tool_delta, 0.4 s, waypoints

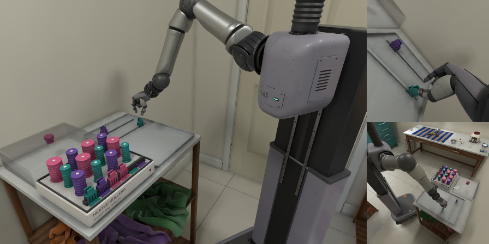R -195 436 968, -12 99 7, -84 -14 52, 11, tips 12 23 104, 13 56 105, 6 36 62, -8 34 55. Base. Camera 521, 0 45 89, 100 -1 0

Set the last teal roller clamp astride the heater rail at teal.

R487507515500500500499t500499500i500500500m500500499r500499499 B500500500
